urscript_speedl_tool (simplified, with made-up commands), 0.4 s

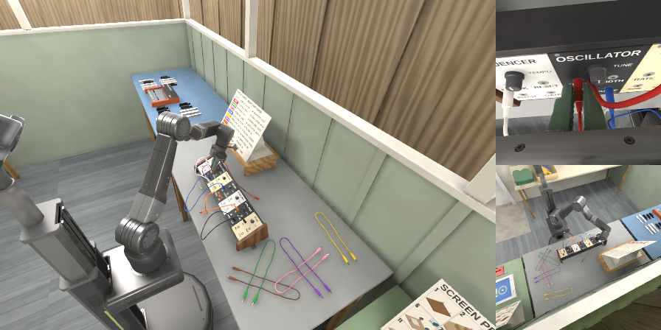R -174 910 1039, -34 92 -18, 47 0 -88, 10. Base. Camera 1012, 2 65 76, 100 -2 0

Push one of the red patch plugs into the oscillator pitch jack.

speedl(in_tool([0.000, 0.002, -0.005, 0.00, 0.00, 0.00]), a=5)
rq_move(198)
set_base([0.000, 0.000, 0.000])
